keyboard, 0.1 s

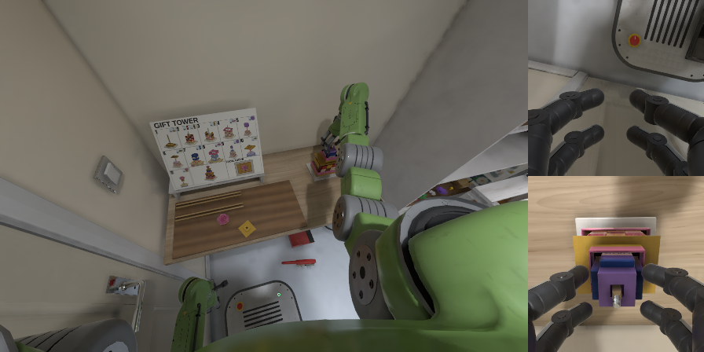R 325 588 610, 0 100 0, -97 0 -25, 44, tips 19 -30 147, 18 30 147, -18 30 146, -18 -30 147. L -225 931 38, 0 100 0, 43 0 -90, 21, tips 18 18 146, 18 -18 147, -18 -18 147, -18 18 147. Base. Head -14 53. Camera 1622, 0 80 60, 100 0 0

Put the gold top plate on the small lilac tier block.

R> r9
